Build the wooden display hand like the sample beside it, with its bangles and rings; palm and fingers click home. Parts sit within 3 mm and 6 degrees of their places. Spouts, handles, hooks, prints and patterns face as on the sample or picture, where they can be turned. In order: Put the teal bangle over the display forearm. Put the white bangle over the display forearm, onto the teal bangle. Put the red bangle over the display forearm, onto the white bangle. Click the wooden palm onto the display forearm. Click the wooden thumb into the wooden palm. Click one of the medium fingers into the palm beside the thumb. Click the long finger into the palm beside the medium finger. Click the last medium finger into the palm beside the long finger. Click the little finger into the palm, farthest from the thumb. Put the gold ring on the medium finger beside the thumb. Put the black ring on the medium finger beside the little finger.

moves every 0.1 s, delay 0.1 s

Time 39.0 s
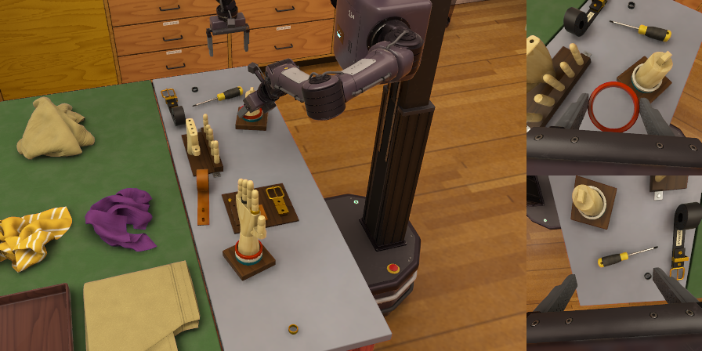C542 R474774703500600500404500472110e516684760 L492792651459579546575500566072e541711549

L503478549
L503484547
L503492543e480497541
L502502528
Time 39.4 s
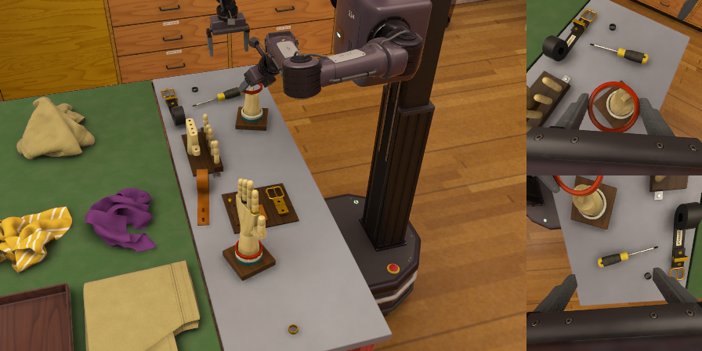C542 R474774703500600500404500472110e516684760 L492785673459579546575501566072e528709567

L501508511
L502507502
hold
hold
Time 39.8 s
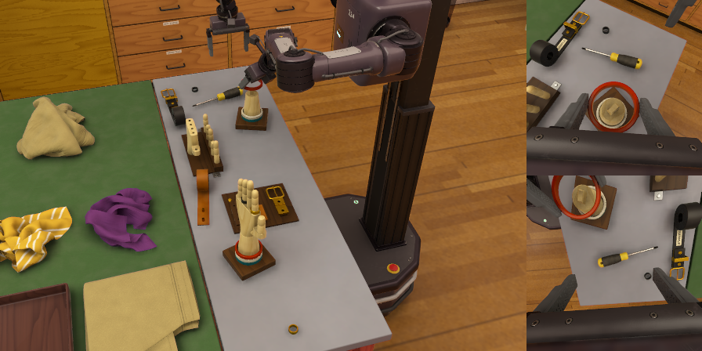C542 R474774703500600500404500472110e516683760 L492787679459579546575501566072e525710574

hold
hold
hold
L501500499
